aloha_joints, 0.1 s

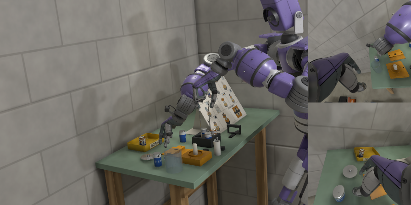R joints 107 0 -121 56 -113 75 -26, 643 -43 83, 37 16 -92, 22 -97 -8, 28, tips 15 17 124, 15 76 125, 6 44 74, -10 40 66. L joints 85 54 -44 116 67 -87 31, 497 192 296, 1 -1 -100, -94 34 -1, 20, tips 15 -23 124, 15 -72 126, 6 -43 74, -10 -41 66. Torso joints 484. Base. Camera 823 1494 643, -10 -97 -23, -99 13 -11
[1.478, 0.945, -0.770, 2.020, 1.172, -1.519, 0.538, 0.21, 0.015, -0.023, 0.124, 0.015, -0.072, 0.126, 0.006, -0.043, 0.074, -0.010, -0.041, 0.066, 1.861, -0.007, -2.115, 0.974, -1.971, 1.316, -0.462, 0.29, 0.015, 0.017, 0.124, 0.015, 0.076, 0.125, 0.006, 0.044, 0.074, -0.010, 0.040, 0.066, 0.484, 0.000, 0.000, 0.000]

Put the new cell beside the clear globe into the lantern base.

[1.476, 0.945, -0.771, 2.020, 1.171, -1.518, 0.538, 0.21, 0.015, -0.023, 0.124, 0.015, -0.071, 0.126, 0.006, -0.043, 0.074, -0.010, -0.041, 0.066, 1.870, 0.059, -2.074, 1.070, -2.055, 1.268, -0.542, 0.29, 0.015, 0.017, 0.124, 0.015, 0.077, 0.125, 0.006, 0.044, 0.074, -0.010, 0.040, 0.066, 0.485, 0.000, 0.000, 0.000]
